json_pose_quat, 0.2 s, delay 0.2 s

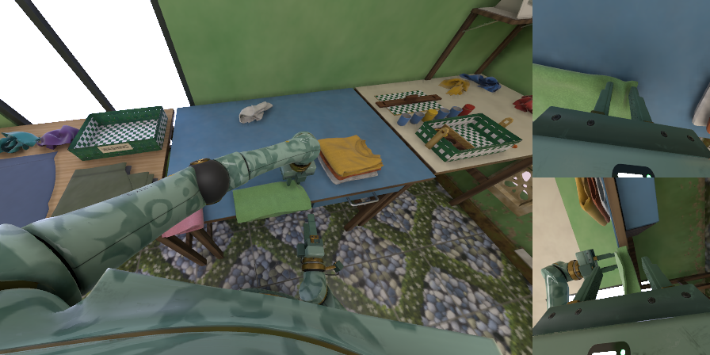R 388 -100 776, 99 11 -1, -1 1 -100, 70. L 535 -35 799, 9 4 -99, 35 -94 0, 29. Base. Head 9 54. Camera 135 11 1370, 58 9 -81, 15 -99 0
{"right": {"position": [0.388, -0.100, 0.776], "rotation": [0.525, -0.528, 0.477, -0.467], "gripper": 0.070}, "left": {"position": [0.535, -0.035, 0.799], "rotation": [0.010, -0.983, -0.176, -0.050], "gripper": 0.029}, "base": [0.000, 0.000, 0.000], "head": [0.151, 0.949]}

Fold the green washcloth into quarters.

{"left": {"position": [0.533, -0.028, 0.795], "rotation": [0.013, -0.983, -0.176, -0.046], "gripper": 0.019}}
